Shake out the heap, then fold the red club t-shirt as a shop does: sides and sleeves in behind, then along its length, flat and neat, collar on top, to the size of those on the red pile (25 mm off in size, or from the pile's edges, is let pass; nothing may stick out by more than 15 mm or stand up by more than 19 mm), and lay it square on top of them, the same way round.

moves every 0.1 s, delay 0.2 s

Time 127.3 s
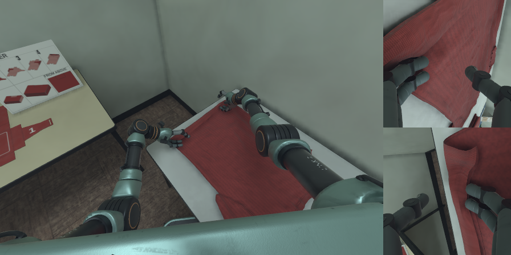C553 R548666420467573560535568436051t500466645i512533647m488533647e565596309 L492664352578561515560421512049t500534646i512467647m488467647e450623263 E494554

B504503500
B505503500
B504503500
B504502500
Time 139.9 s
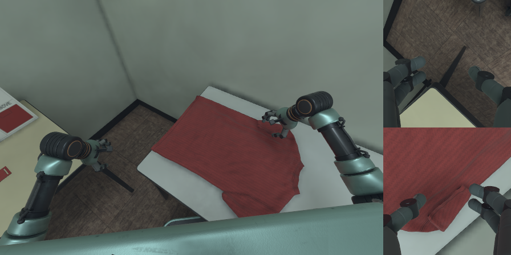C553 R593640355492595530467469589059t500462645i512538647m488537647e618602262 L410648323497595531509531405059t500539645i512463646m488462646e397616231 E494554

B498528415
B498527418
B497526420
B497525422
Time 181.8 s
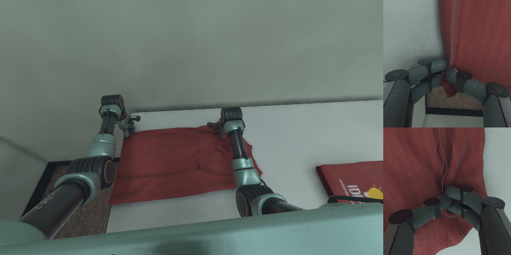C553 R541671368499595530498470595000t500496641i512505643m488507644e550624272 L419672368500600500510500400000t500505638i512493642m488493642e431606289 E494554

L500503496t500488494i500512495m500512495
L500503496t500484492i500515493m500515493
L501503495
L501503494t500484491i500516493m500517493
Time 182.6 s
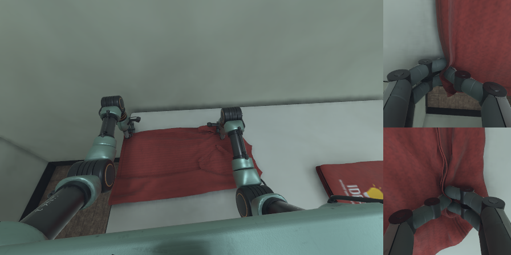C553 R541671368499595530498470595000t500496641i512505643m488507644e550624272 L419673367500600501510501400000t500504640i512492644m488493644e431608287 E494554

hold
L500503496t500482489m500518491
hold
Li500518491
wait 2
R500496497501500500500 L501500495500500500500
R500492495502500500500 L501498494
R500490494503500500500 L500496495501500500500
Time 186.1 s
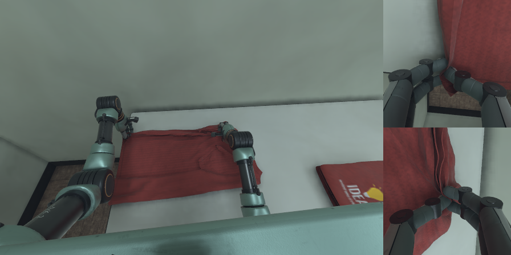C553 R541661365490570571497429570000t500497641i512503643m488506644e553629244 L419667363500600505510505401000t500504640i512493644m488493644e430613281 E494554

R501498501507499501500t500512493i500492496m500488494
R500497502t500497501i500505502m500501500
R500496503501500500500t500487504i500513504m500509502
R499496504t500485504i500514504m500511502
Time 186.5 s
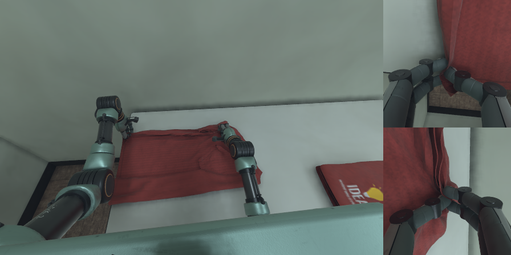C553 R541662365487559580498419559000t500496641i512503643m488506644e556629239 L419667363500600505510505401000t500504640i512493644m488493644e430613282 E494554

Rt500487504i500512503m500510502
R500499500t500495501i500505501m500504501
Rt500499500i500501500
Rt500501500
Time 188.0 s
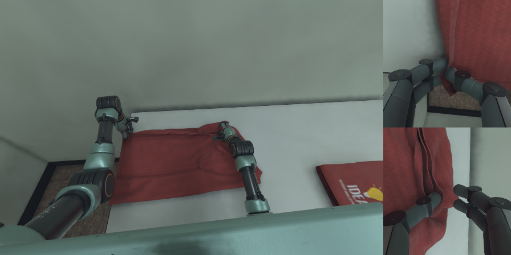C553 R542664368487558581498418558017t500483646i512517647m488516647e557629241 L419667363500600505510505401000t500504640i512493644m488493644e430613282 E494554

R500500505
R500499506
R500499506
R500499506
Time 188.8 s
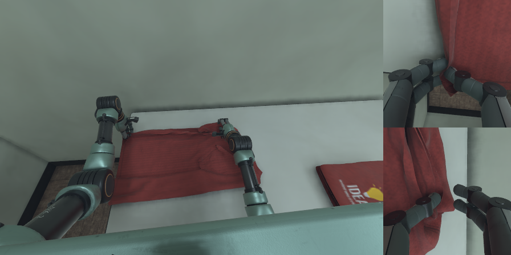C553 R542664373487557581498418558017t500483646i512517647m488516647e557629247 L419667363500600505510505401000t500504640i512493644m488493644e430613281 E494554

R500501497t500507497i500494498m500494498
Rt500514494i500489496m500489496
R500501498t500502499i500498499m500498499
R500501498t500506498i500494498m500495498
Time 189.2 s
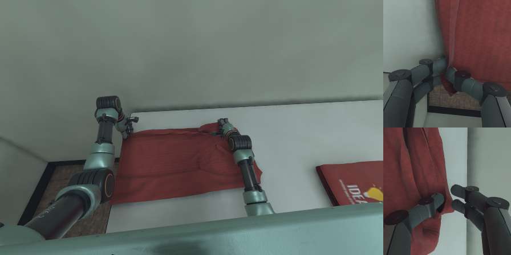C553 R542664374487557581498418558008t500487645i512512646m488512646e557629247 L419667363500600505510505401000t500504640i512493644m488493644e430613281 E494554

R500502497t500514493i500488495m500488495
Rt500522486i500481491m500481491
Rt500520488
Ri500484492m500485493
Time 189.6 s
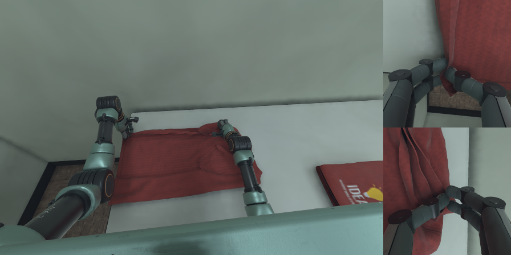C553 R542665374487557581498418558000t500497641i512505644m488505643e557629247 L419667363500600505510505401000t500504640i512493644m488493644e430613281 E494554

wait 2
Rt500516490i500484492m500487493
hold
Rm500486493
Rt500517489i500484491
R501499498m500486492
R501496495497500500500m500486492
R501494492495500499500t500518488i500483491
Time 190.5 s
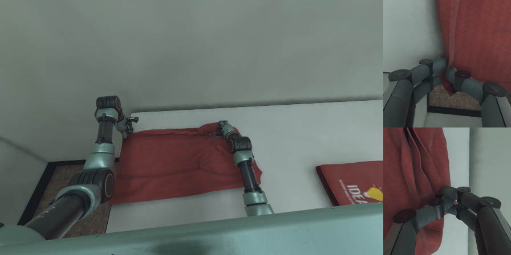C553 R542665373487557581498418558000t500501640i512502643m488500643e557629247 L419667363500600505510505401000t500504640i512493644m488493644e430613281 E494554

R501492491494500499500
R501493491494500499500
R501492491494500499500m500485492
R501493491494500499500
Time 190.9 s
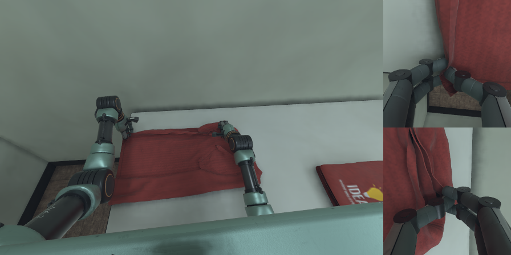C553 R542664371487562577497422562000t500502640i512502644m488500643e557629246 L419667363500600505510505401000t500504640i512493644m488493644e430613281 E494554

R501493491495500499500
R501495494497500499500
hold
hold
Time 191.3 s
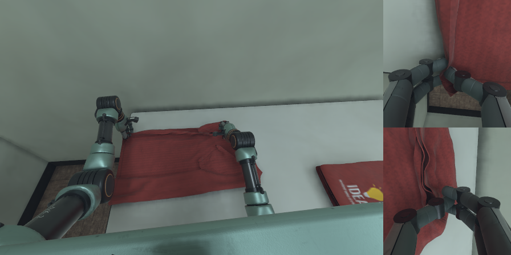C553 R543661367488568572496427569000t500502640i512501644m488500643e556629246 L419667363500600505510505401000t500504640i512493644m488493644e430613281 E494554

Rt500517489i500484491m500486492
R500499499t500511493i500489495m500491495
Rt500505497i500494498m500496498
Rt500501499i500497499m500499500
R502498500497500500500t500499500i500499500m500501501
R503498502492501499500t500493502i500504501m500506502
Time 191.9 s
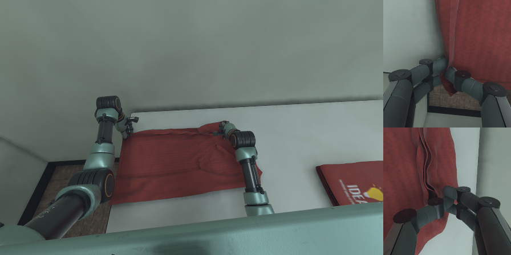C553 R543661367489569571496428569000t500500641i512502645m488501644e556629246 L419667363500600505510505401000t500504640i512493644m488493644e430613281 E494554

R504498503489501498500t500486503i500511502m500512503
R503498503489501498500t500488503i500509502m500511503
R503497503489501499500t500486503i500511502m500513502
R503497503489501499500t500493502i500506501m500507501
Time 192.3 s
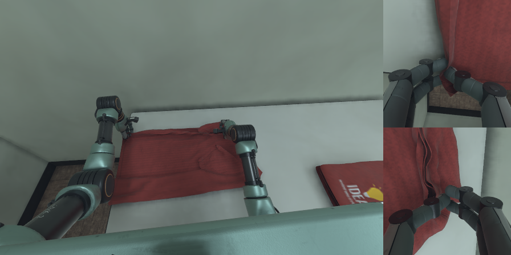C553 R544661367490576565495435576000t500496642i512506646m488505645e556629251 L419667363500600505510505401000t500504640i512493644m488493644e430613282 E494554

R504497503489501498500t500494501i500506500m500506500
R504498503489501498500i500504500
R503498503489501499500t500496500i500504499m500504499
R503497503489501499500i500503500m500503500
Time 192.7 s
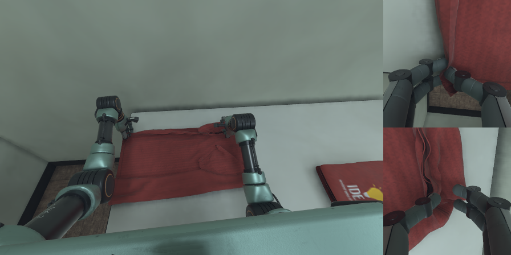C553 R545660369493586550495449586018t500482645i512516647m488517647e556628261 L419667363500600505510505401000t500504640i512493644m488493644e430613281 E494554

R504497503489501498500t500496500i500504500m500504500
R504498503489501498500i500504500
R504498503489501499500t500497501i500504500m500503500
R503498504489501499500
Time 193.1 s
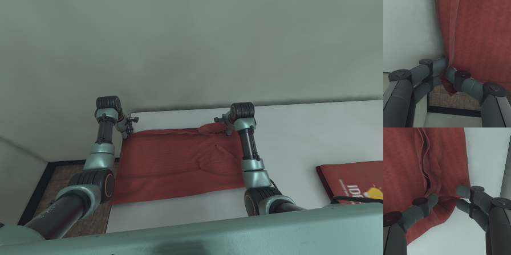C553 R547660370496593536496464593026t500478645i512520647m488521647e556625271 L419667363500600505510505401000t500504640i512493644m488493644e430613281 E494554

R503497504489501498500t500496501i500504500m500504500
R503498503489501498500t500498500i500502500m500502500
R503497503489502499500t500495500i500504500m500505500
R504498503489502499500
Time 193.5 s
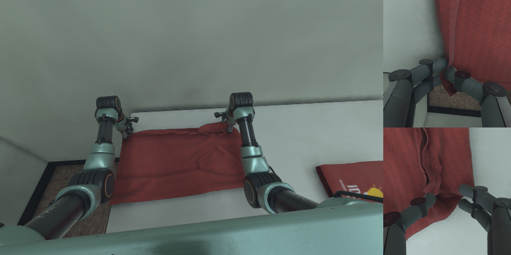C553 R548659371498598521496479598033t500475646i512524647m488524647e557621281 L419667363500600505510505401000t500504640i512493644m488493644e430613281 E494554

R503498502493501499500
hold
hold
hold
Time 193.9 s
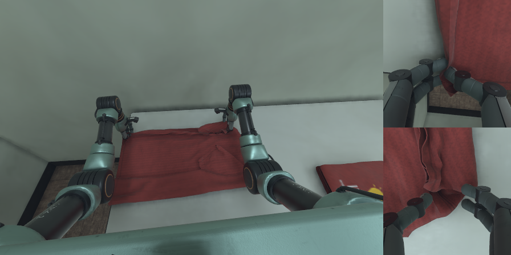C553 R549659372500600509498491600040t500471646i512527647m488528647e557616289 L419667363500600505510505401000t500504640i512493644m488493644e430613281 E494554

R497500496500499500500
R494501494t500501500m500499500
R492501493501498500500
R492500493
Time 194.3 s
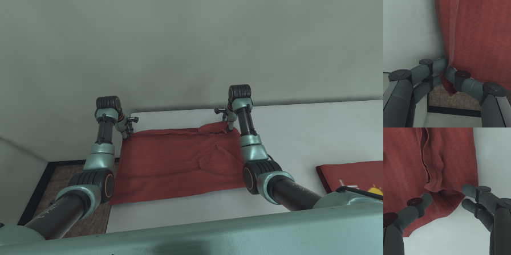C553 R549659372500600509498491600041t500471646i512528647m488528647e556616289 L419667363500600505510505401000t500504640i512493644m488493644e430613281 E494554

R492500492501499500500
R493500493501499500500i500499500
R492501493501498500500
R493502493
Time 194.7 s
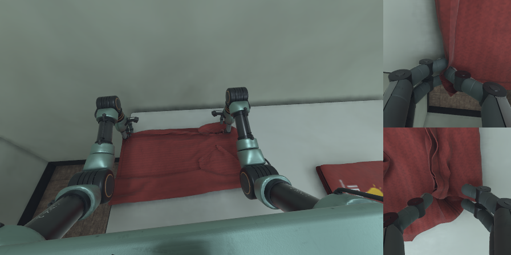C553 R545660369499600510496490599039t500471646i512528647m488527647e554618286 L419667363500600505510505401000t500504640i512493644m488493644e430613281 E494554

R496504496
R498507499
R498510500
R499510499
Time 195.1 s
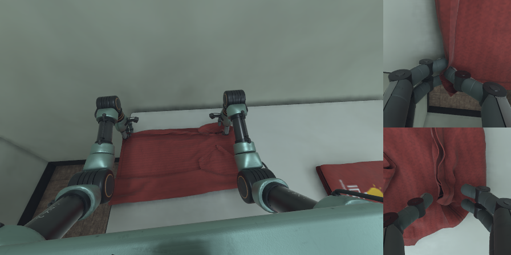C553 R543661367499599510494490599039t500471646i512527647m488527647e552619284 L419667363500600505510505401000t500504640i512493644m488493644e430613281 E494554

R499510499
R499509500
hold
R500501499
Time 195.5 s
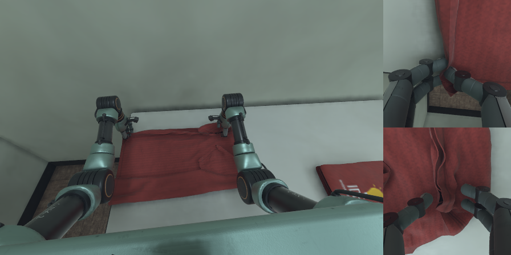C553 R542666368499599510494490599039t500471646i512527647m488527647e551619283 L419667363500600505510505401000t500504640i512493644m488493644e430613281 E494554

hold
Rt500502499i500499499m500498499
Rt500510497i500493498m500492498
Rt500504500i500496500m500496500
Rt500507498i500494499m500495499
Rt500517494i500486496m500487496
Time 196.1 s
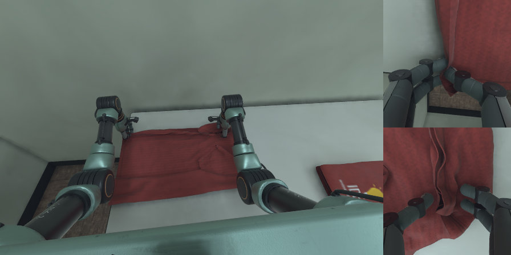C553 R542667368499599510494490599034t500474645i512525646m488525646e551619283 L419667363500600505510505401000t500504640i512493644m488493644e430613281 E494554

Rt500504499i500497499m500497499
Rt500508498i500494498m500493498
Rt500494503i500504502m500504502
Rt500507498i500494499m500494499
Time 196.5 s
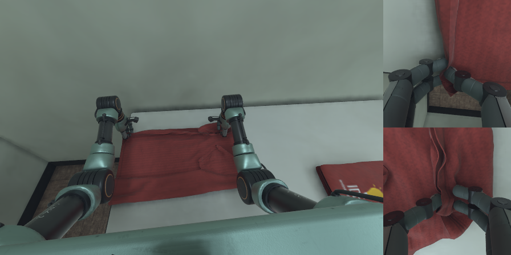C553 R542667368499599510494490599011t500487641i512514644m488515644e551619283 L419667363500600505510505401000t500504640i512493644m488493644e430613281 E494554

Rt500517492i500486495m500486495
Rt500524487i500480492m500480492
Rt500519490i500483493m500483493
Ri500485494
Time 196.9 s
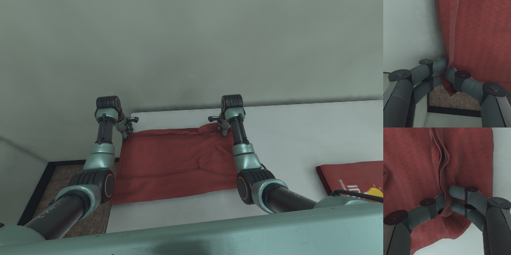C553 R542667368499599510494490599002t500492640i512511643m488511643e551619283 L419667363500600505510505401000t500504640i512493644m488493644e430613281 E494554

Rt500515492
Rt500516492i500485494m500486494
Rt500516491i500484493
Rt500517490m500484493
Ri500483492
hold
Rt500518490i500483492m500484492
hold
R499494499502500501500i500482491m500483492 L500498498
R497485499505500503500t500518489 L501497497501500500500
R495479498508501505500 L501496495
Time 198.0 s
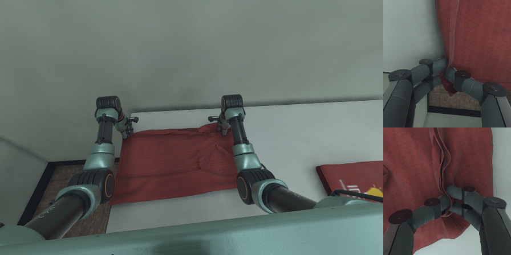C553 R542667368499599510494490599000t500497640i512508644m488507644e551619283 L419667363500600505510505401000t500504640i512493644m488493644e430613281 E494554

R495477497509502505500m500482491 L501496494501500500500
R495477497509502505500t500519489i500481491 L500496494501500501500
R495476498508501505500 L500496495
R495478498508501506500 L501495495502500500500
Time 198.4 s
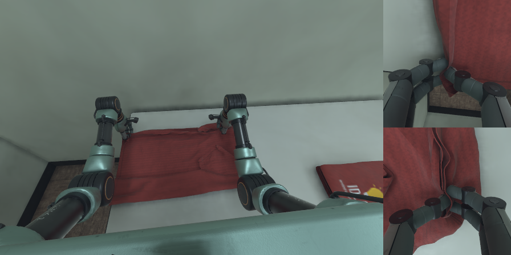C553 R540660368494598520496480598000t500497641i512507644m488507644e551621279 L420666362500600506510506401000t500504640i512493644m488493644e430614279 E494554

R494479497508500506500t500519488m500481491 L501494493503500500500
R494480495508499507500i500480490 L501493491503500500500
R493479494507499507500 L502492490503500500500
R493480494507500507500t500520488m500481490 L502493490503500500500
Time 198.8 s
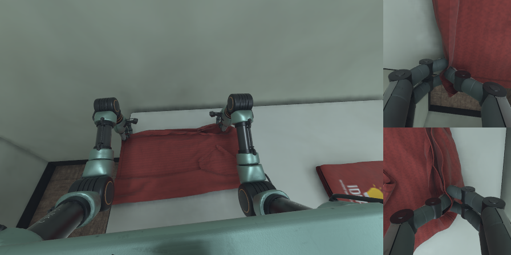C553 R538651367487594532500468595000t500497641i512507645m488507645e552623274 L420665360499600508510508401000t500504640i512493644m488493644e430616276 E494554

R493480495507500506500 L501494491503500501500
R494482493507500506500t500520487 L501494491503500501500
R496484491506500506500 L501494489503500500500
R498487488505501506500m500480490 L501494488503500500500
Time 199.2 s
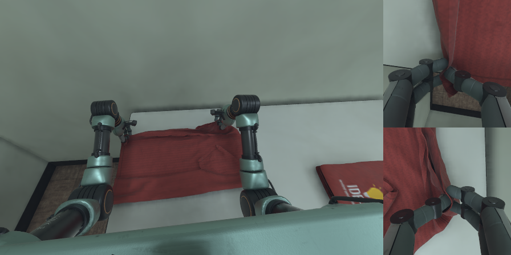C553 R535643366479589540502460591000t500497641i512507645m488507645e553625270 L420662357499599512510512401000t500504640i512493644m488493644e430619271 E494554

R498487487505502505500 L501494488503500500500
R498488487504502505500 L501495488503500500500
R497488487504502505500 L501495489503500500500
R499491486504502505500 L502496490503500500500
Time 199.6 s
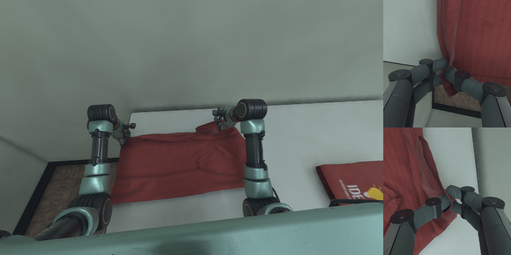C553 R533636362472583548508452587000t500497641i512507645m488507645e554627264 L421660352498599517510517402000t500504640i512493644m488493644e429622265 E494554

R500497483503502504500i500480490 L502498491504500501500
R502502480501502503500 L501500492504500501500
R502504479501502503500 L501501492504500500500
R502504480501502503500 L501500493504500500500
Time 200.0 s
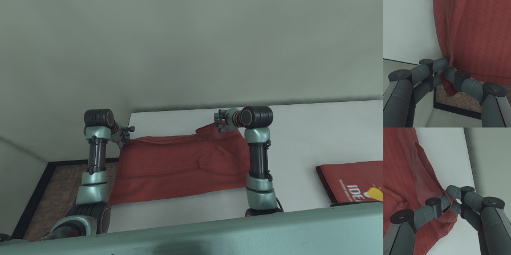C553 R532633356468578554513448584000t500497641i512507645m488507645e556628257 L421659348498598522510522403000t500504640i512493644m488493644e429624259 E494554

R502505480501502503500 L501500493504500500500
R502504480501502503500 L500500493503500501500
R502504479501502503500 L500501493503500501500
R502506479501502503500 L501501493504500500500
